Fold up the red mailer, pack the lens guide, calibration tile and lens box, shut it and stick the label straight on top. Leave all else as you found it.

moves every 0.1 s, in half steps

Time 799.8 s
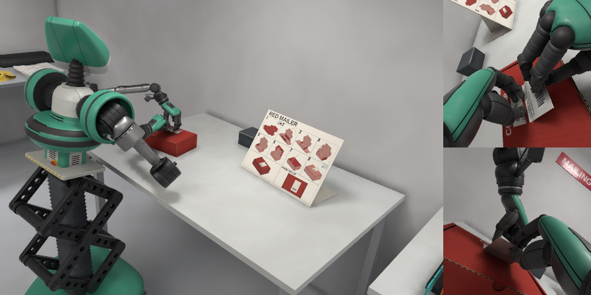C525 R440685704548558566534418547000t515541624i524552625m506553625r490543556l478541551e454685588 L446692717500600500409500542012t515466625i524439625m507440625r490460566l479461560e343652721

Lt501504501m499498501
hold
Li500500501
Rt500507498i499497499m500497498
R500498500t500502500i500499500m500499500 Lm500499501
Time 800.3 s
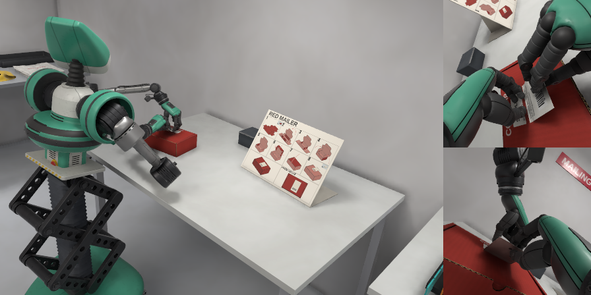C525 R440685704548558566534418547000t515541624i524553625m506553625r490543556l478541551e454685588 L447692717500600500409500542012t515467625i524440626m506439625r490460566l479461560e343652721

R500496500t500499500i500501500m500501500 Lt502503500i500499500
R502494501t500499500i500501500m500501500
R502494501t500498500i500502500m500502500 Lt502503500m500499500
R500494500t500498499i500503500m500503500
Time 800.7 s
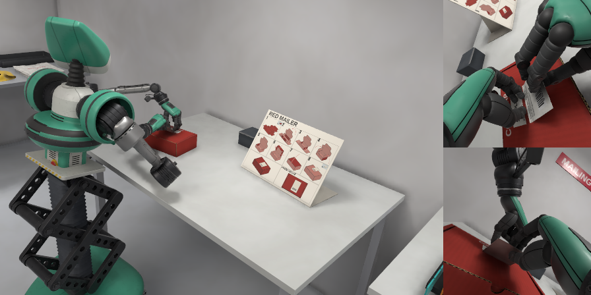C525 R440684704548558566534418547002t515537625i524554625m506554625r490543556l478541551e454685588 L447692717501600500409501542013t515467624i524440625m506439625r490460566l479461560e343652721

R500494500t500495499i500507500m500507500r500499501l500499501 Lm501499501
R500494500t500489499i500512500m500512500r500500503 Lt502502501i500498501
R500494500t500486499i500513500m500512500r500499504l501498505
R500494500t500488499r500497505l501499504
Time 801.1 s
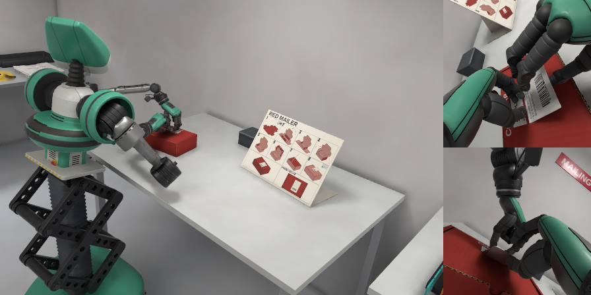C525 R440683704548558566534418547030t515522624i524567625m506567625r490542560l478540554e454685589 L447692717501600500409501542012t515467624i524440625m507440625r490460566l479461560e343652721

R498494499t500493499m500504500r500498506
R498494499l500500502 Lt502502501
R498494499r500501503 Li500497500
R495494494t500502500r500500502l500500502
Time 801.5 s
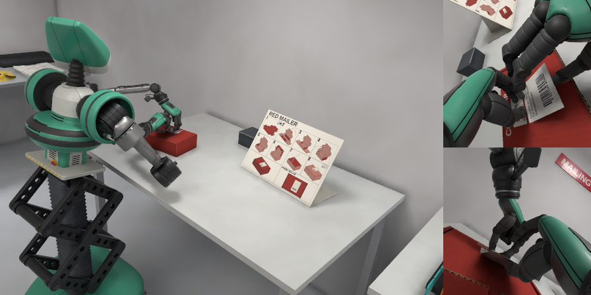C525 R440682704548558566534418547037t515517624i524569625m506569625r490541565l478539557e455685589 L447692717501600500409501542013t515467624i523439625m507440625r490460566l479461560e343652721

R493496490t500503500 Lt502502501
R489498487t499505500l500500502 Li500499500
R489498487t499505500
R488496486t499505499 Lt501501501i500501500
